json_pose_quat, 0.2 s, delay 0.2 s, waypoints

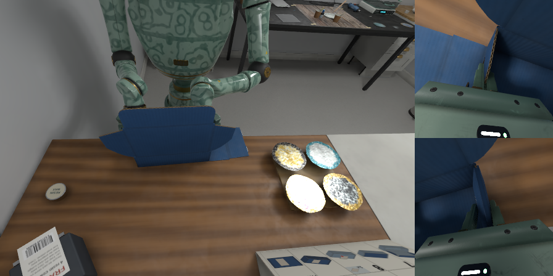R 473 -120 835, 48 6 -87, 11 -99 -1, 27. L 446 114 821, 46 13 -88, 25 -97 -1, 2. Base. Camera 854 72 1395, -61 7 -79, 0 100 8
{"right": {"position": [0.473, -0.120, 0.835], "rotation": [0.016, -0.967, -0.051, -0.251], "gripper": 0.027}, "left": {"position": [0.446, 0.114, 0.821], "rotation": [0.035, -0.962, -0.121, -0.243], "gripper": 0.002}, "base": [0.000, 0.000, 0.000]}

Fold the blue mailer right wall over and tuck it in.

{"right": {"position": [0.475, -0.129, 0.834], "rotation": [0.013, -0.967, -0.049, -0.252], "gripper": 0.000}, "left": {"position": [0.445, 0.113, 0.813], "rotation": [0.034, -0.967, -0.122, -0.221], "gripper": 0.000}, "base": [0.001, 0.000, 0.000]}
